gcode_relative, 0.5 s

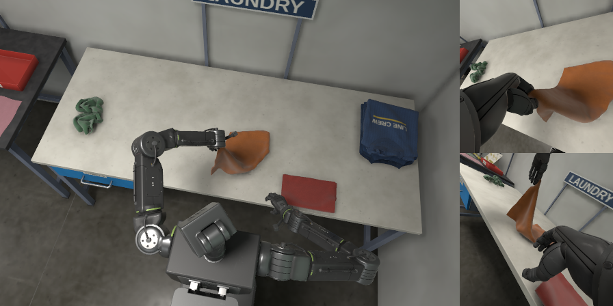R 377 -182 954, 14 28 -95, 84 48 26, 46, tips 13 10 105, 18 68 105, 3 69 105, -10 69 102, -23 71 92. L 573 83 1061, -7 -30 -95, -72 -64 26, 0, tips 11 -49 98, 18 -46 105, 3 -44 104, -11 -41 102, -24 -42 92. Base. Camera -155 -62 2467, 45 6 -89, 18 -98 2

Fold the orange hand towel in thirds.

T1 G91 G1 X-0.5 Y-0.6 Z-44.5 A0.0 B0.0 C0.0 S45.9
